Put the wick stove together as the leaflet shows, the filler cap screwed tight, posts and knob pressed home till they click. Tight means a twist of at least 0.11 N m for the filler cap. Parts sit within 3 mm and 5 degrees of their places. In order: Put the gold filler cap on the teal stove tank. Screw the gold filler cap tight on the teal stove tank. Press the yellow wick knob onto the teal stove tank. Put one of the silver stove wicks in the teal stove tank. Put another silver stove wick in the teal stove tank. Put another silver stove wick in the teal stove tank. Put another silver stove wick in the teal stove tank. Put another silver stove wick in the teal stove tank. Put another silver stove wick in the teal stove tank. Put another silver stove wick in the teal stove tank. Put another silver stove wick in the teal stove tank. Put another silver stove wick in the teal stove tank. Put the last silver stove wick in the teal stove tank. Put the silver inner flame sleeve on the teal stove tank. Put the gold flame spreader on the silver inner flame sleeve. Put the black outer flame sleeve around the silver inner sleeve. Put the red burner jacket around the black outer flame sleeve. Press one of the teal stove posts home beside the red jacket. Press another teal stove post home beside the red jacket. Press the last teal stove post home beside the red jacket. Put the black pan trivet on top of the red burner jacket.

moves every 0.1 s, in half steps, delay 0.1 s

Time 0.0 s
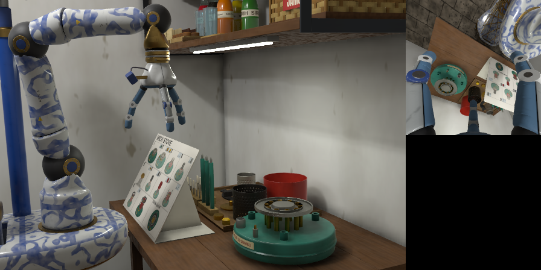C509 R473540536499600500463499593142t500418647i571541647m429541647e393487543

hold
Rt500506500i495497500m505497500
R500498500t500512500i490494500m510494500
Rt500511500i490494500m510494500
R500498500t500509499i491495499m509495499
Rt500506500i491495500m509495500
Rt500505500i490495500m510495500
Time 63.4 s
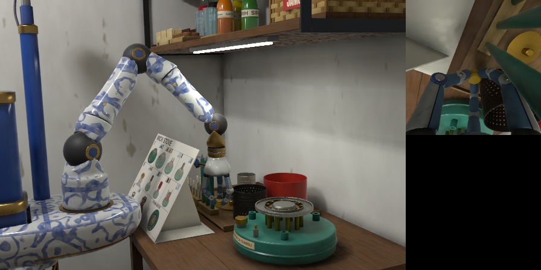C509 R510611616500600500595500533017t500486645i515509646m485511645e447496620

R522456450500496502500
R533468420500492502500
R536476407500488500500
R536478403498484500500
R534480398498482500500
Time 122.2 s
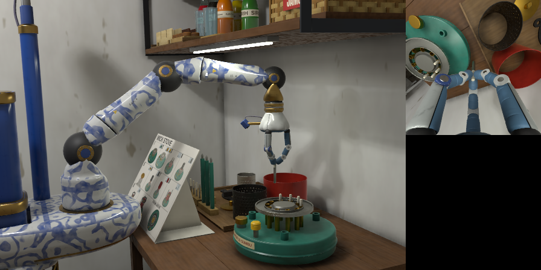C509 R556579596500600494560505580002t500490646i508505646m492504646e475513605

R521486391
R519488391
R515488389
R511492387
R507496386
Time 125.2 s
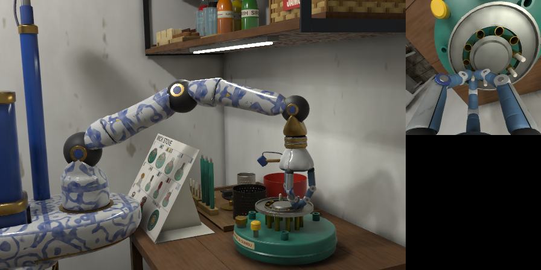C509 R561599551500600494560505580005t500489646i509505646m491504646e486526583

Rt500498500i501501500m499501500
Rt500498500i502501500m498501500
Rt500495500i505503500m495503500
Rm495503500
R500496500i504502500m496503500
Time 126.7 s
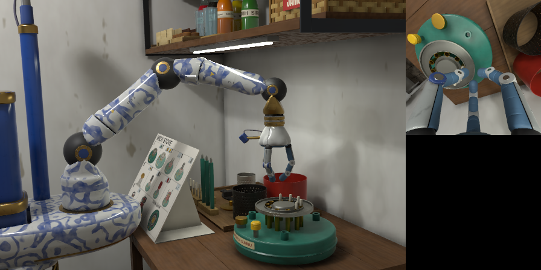C509 R549587585500600495560504580019t500482646i515509646m485509646e471508604

R460496601502498500500
R460498601
R456498601502500502500
R456498601504500502500
R454498599
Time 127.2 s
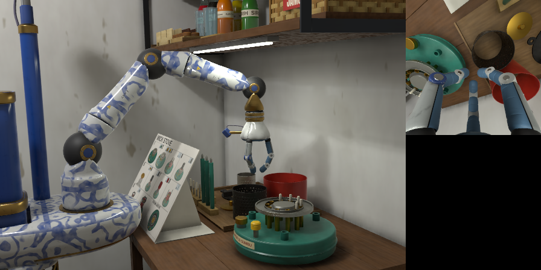C509 R538586612500600496559503580019t500482646i515509646m485509646e460501614

R454498599e461488535
R452498598502500500500e461490535
R450498598e463490531
R448498596e464490527
R448498594504498500500e466494525
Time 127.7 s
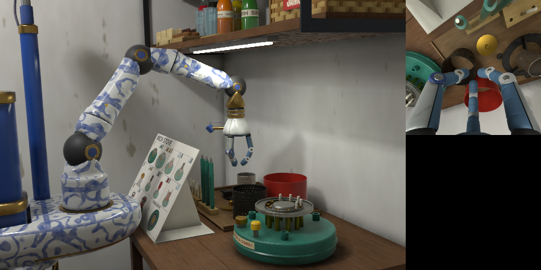C509 R525586638500600497559502581019t500482646i515509646m485509646e449498622

R444500594
R442500592
R438500591502500502500
R437500589
R433502585502500500500
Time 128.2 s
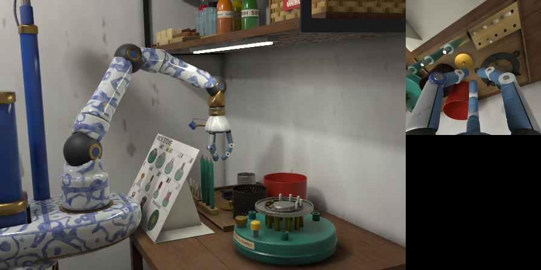C509 R509586662500600499559501581019t500482646i515509646m485509646e440497628

R429504582
R423510578502500500500
R422516570
R434526551
R451534530e477502516
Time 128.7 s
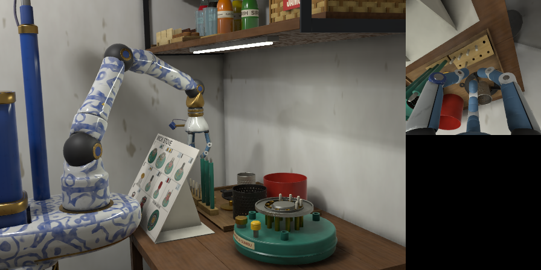C509 R489590681500600499559500581019t500482646i515509646m485509646e431497633

R473526512e487502511
Re496500504
hold
R502498500
R500504500
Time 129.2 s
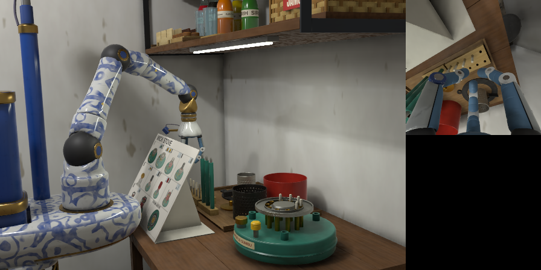C509 R486593682500600500559500581019t500482646i515509646m485509646e430497634

R498530498
R498556494
R498572496
R498574498502500500500
R500558500
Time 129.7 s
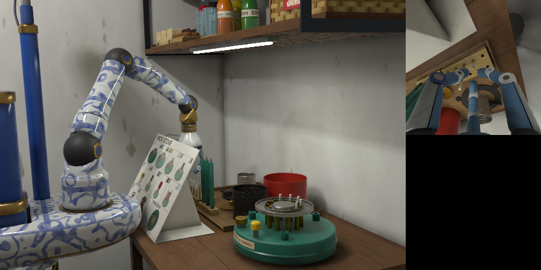C509 R485607682500600500558500581019t500482646i515509646m485509646e432501638

R500538500
R498520500
hold
hold
hold
Rt500504500i496498500m504498500
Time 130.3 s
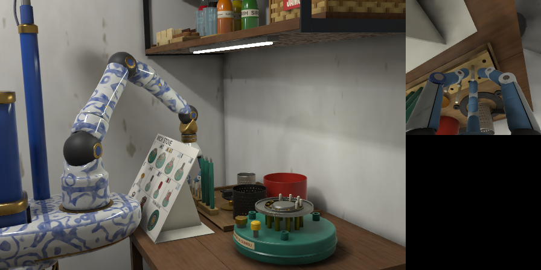C509 R485613682500600500559500581019t500482646i515509646m485509646e434503640

hold
Rt500504500i496498500m504498500
Rt500504500i496498500m504497500
Rt500504500i496498500m504497500
Rt500504500i496497500m504497500
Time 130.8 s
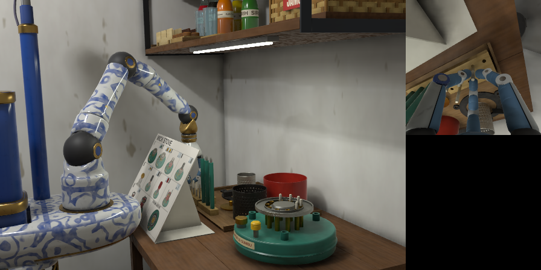C509 R485613682500600500559500581007t500488646i510506647m490506647e434503640

Rt500504500i496497500m505497500
Rt500503498i496497497m505497497
Rt500507496i491495493m510495493
Rt500510494i486492490m514492490
R500486500i487493492
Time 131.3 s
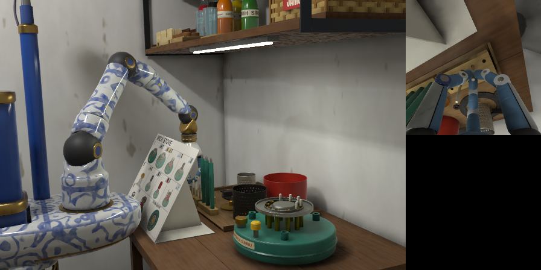C509 R485613682500600500559500581003t500490646i508505646m492504646e434503640

R500464500m512493492
R508444499
R520434496i488493493e493486485
R545434490500504500500
R570444480500506500500
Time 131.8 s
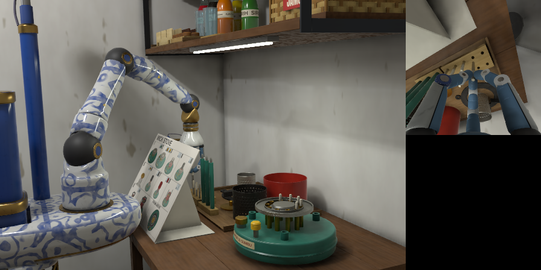C509 R490599681500600500559500581002t500490646i508505646m492504646e433499636

R589456467498508500500
R594466456498510500500
R593474447500510500500
R589478439500512500500
R586480433500514500500
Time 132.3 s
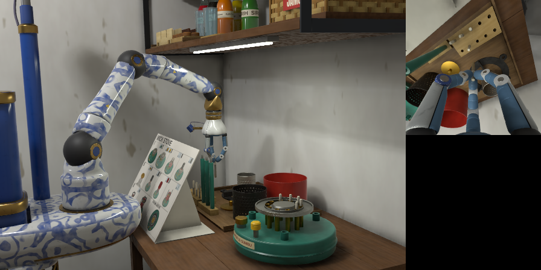C509 R514590669499600500566501575002t500490646i508505646m492504646e445503634

R580482428500514500500
R577484422500514498500
R573486418500514498500
R567488415500514500500e540516477
R561490411500514500500e538516475
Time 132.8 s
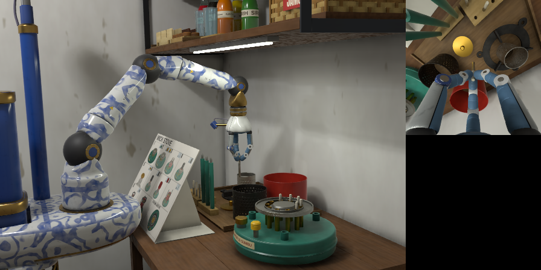C509 R534586649499600500575500566002t500490646i508505646m492504646e458507627

R556488408500516498500
R550488404500516498500
R546490401498514500500
R540490399498514500500
R532490398500514500500i489492493m513494493
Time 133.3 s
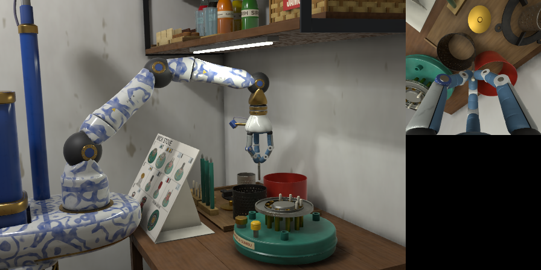C509 R547583624499600500584501555002t500490646i508505646m492504646e467510617

R527488396500514500500
R521488393498514500500
R515490391498512498500e515502461
R505488390500512498500e511498461
R497486391500510500500
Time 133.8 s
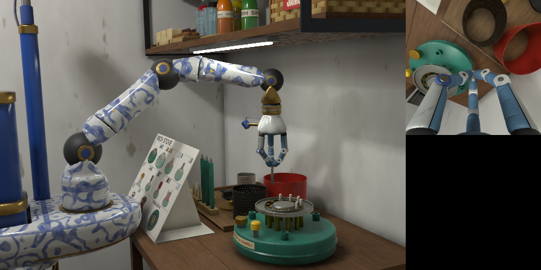C509 R552580595500600500590500544002t500490646i508505646m492504646e472510606

R489486393498510500500
R478488396498508500500
R475496412
R477510438
R485516465
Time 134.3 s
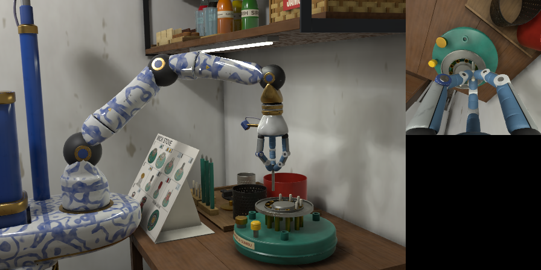C509 R548579571500600500592500540002t500490646i508505646m492504646e471507596

hold
hold
R500498500
hold
R498506498
R500518496
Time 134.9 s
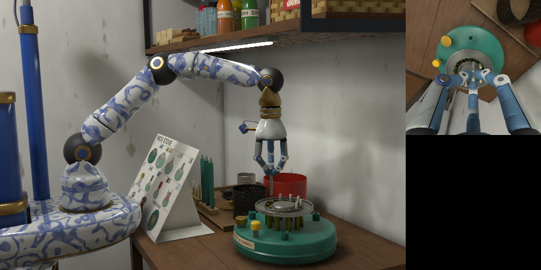C509 R547581569500600500592500540002t500490646i508505646m492504646e471506596

R500524496
R500524498
R498524500
R500526500
R500534500
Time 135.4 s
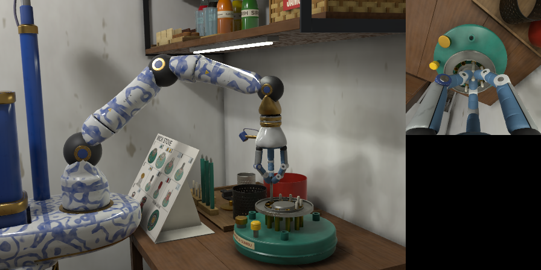C509 R547587569500600500592500540002t500490646i508505646m492504646e472508596

R500542500
R498548502
R498548502
R500538502e511514507
R500518500e507508507
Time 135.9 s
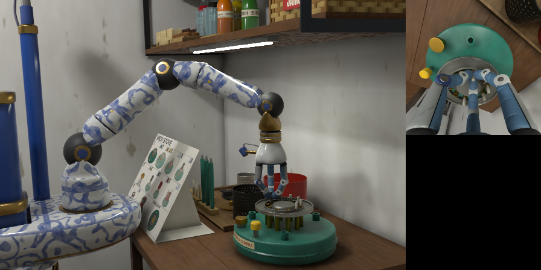C509 R547599569500600500592500540002t500490646i508505646m492504646e475511597

hold
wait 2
Rt500505497i494496497m506496496
R500498500t500501500i499500500m501500500
Rt500499500i501500500m499501500
Rt500499500i502501500m499501500
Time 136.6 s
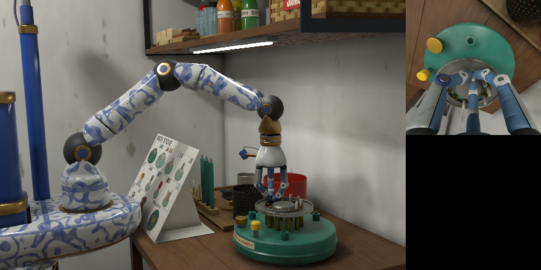C509 R547599569500600500592500540005t500489646i509505646m491505647e475511598

Rt500498499m499501499
Rt500497499i502501499m498501499
Rt500494500i505503500m494503500
R500496500
R500474502t500497501
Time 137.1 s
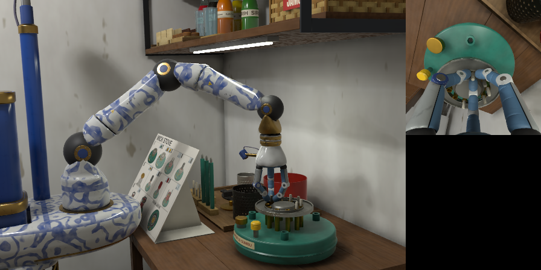C509 R547599569500600500592500540014t500484646i513507646m487507646e475511598

R497456510
R486462545502498500500
R477482584502494500500i501500500m500501500
R473498606500492500500
R471506612500490500500
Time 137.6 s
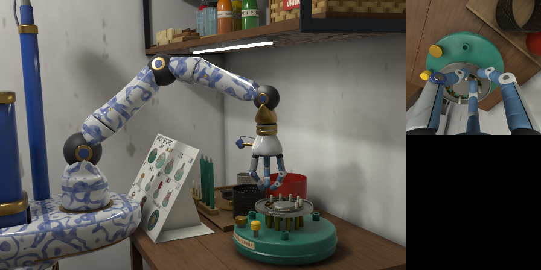C509 R543592581500600500591500542019t500482647i515509646m484509647e468505604

R471510610500488502500e468486552
R471512610500486502500e470492550
R471514610500484500500e470494544
R469514610500482500500
R467514610502482500500
